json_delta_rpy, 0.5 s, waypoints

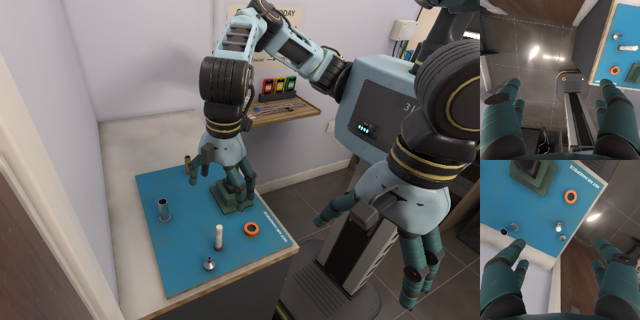R 526 -89 230, 0 0 -100, -39 92 0, 102, tips 19 -59 132, 19 60 132, -19 60 132, -19 -59 132. L 457 176 303, 0 0 -100, 0 -100 0, 112, tips 19 66 131, 19 -66 131, -19 -66 131, -19 66 131. Base. Camera 729 237 586, -48 -64 -59, -83 55 7

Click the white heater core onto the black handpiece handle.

{"right": {"position": {"x": 7.3, "y": 8.9, "z": -70.9}, "rotation": {"roll": 0.3, "pitch": -0.1, "yaw": 19.3}, "grip": 0.56, "thumb": {"thumb_x": 0.0, "thumb_y": 21.6, "thumb_z": -0.5}, "index": {"index_x": 0.0, "index_y": -20.9, "index_z": -0.4}, "middle": {"middle_x": 0.0, "middle_y": -20.9, "middle_z": -0.4}, "ring": {"ring_x": 0.0, "ring_y": 20.9, "ring_z": -0.4}}, "left": {"position": {"x": 0.2, "y": -0.1, "z": -0.1}, "rotation": {"roll": 0.1, "pitch": 0.0, "yaw": 0.0}}, "base": {"forward": -0.1, "left": -0.1, "turn_left": 0.0}}
